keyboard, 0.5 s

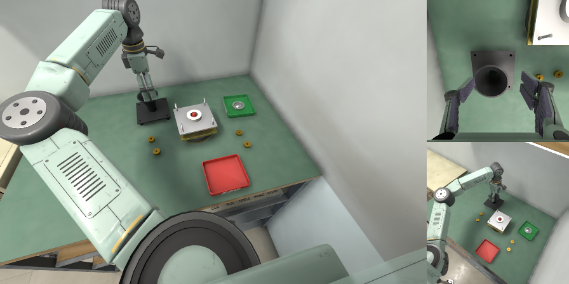R -245 393 561, 0 100 0, 30 0 -95, 88. Base. Head -15 52. Camera 520, 0 79 62, 100 0 0

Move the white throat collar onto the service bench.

> d89 r31 s48 x20
